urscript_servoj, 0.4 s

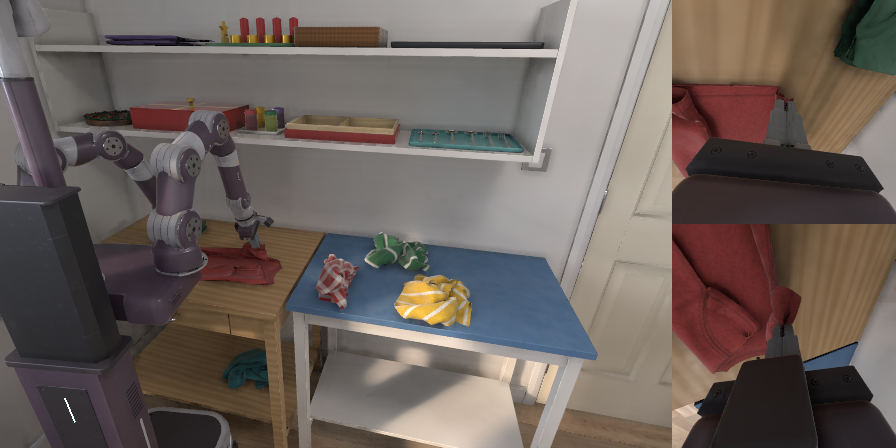R joints 11 16 39 109 2 -6 -103, 438 -267 887, 37 -8 -93, 93 0 37, 4. L joints -28 18 56 81 -65 7 -1, 453 6 849, 36 -7 -93, 93 -3 37, 3. Torso joints 708. Base. Camera -748 -674 1537, 90 8 -42, 10 -100 1
servoj([0.1995, 0.2802, 0.6877, 1.8951, 0.0358, -0.1051, -1.7960]) # right
rq_move(244) # right
servoj([-0.4927, 0.3198, 0.9840, 1.4216, -1.1338, 0.1235, -0.0129]) # left
rq_move(246) # left
set_torso([0.708])
set_base([0.000, 0.000, 0.0000])

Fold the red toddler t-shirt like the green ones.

servoj([0.2041, 0.2199, 0.7896, 1.9863, -0.0067, -0.3063, -1.6658]) # right
rq_move(250) # right
servoj([-0.5189, 0.0931, 1.3617, 1.2177, -1.2526, 0.1490, 0.1221]) # left
rq_move(255) # left
